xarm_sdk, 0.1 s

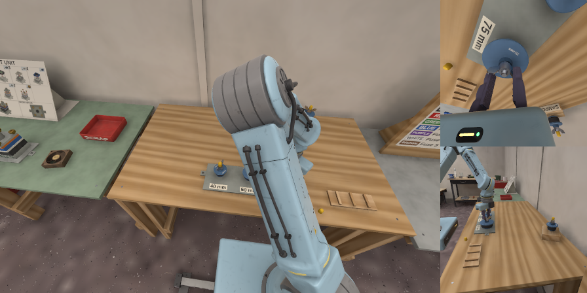R 431 5 85, -1 0 -100, 67 75 0, 32. Base. Camera 17 194 652, 65 8 -76, 12 -99 0
arm.set_servo_cartesian([430.6, 4.8, 84.8, -179.8, -0.5, 138.2])
arm.set_gripper_position(378)
base.move(0.0, 0.0, 0.0)

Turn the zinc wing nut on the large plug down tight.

arm.set_servo_cartesian([435.4, -1.7, 83.8, -179.8, -0.5, 111.2])
arm.set_gripper_position(377)
base.move(0.0, -0.2, 0.0)
